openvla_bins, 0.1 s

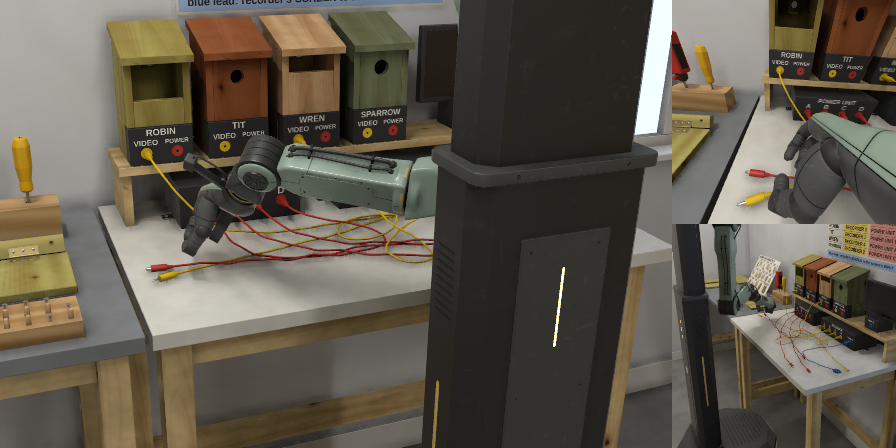R -260 40 1504, -52 81 26, -10 -36 93, 12, tips 22 34 129, 23 79 130, 8 52 90, -13 49 80. Base. Camera 630, 1 -93 -36

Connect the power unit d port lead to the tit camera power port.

127 130 129 128 126 128 28 128 128 128 128 128 128 128 128 128 128 128 128 128 128 128
